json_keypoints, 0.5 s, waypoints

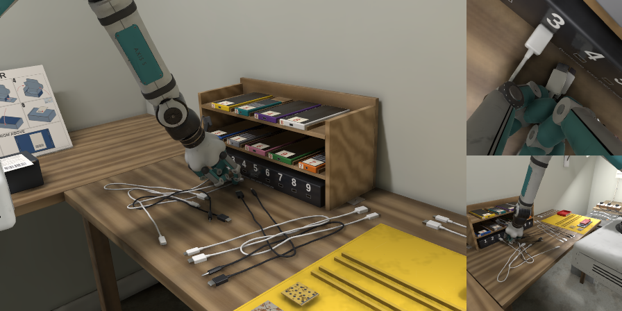R 648 160 11, 52 7 -85, -8 -99 -14, 12, tips 0 -7 145, -21 7 90, 15 20 147, 11 1 116, 10 -10 114. Base. Camera 159 -779 459, 45 82 -34, 86 -50 -7
{"arm": {"points": [585.3, 150.7, 112.6, 649.4, 175.6, 12.9, 646.8, 143.6, 8.5], "thumb": [0.0, -6.6, 144.9], "index": [-20.9, 7.0, 89.6], "middle": [14.5, 19.6, 146.7], "ring": [11.5, 1.3, 115.8], "little": [10.0, -9.5, 114.2]}, "base": [0.0, 0.0, 0.000]}

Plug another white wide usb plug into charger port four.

{"arm": {"points": [586.3, 149.9, 111.6, 650.3, 173.4, 11.7, 647.8, 144.0, 7.6], "thumb": [0.0, 1.4, 138.7], "index": [-20.4, 6.3, 93.1], "middle": [14.7, 20.2, 146.6], "ring": [9.5, -7.8, 107.7], "little": [13.9, -1.4, 106.1]}, "base": [0.1, -0.1, 0.000]}
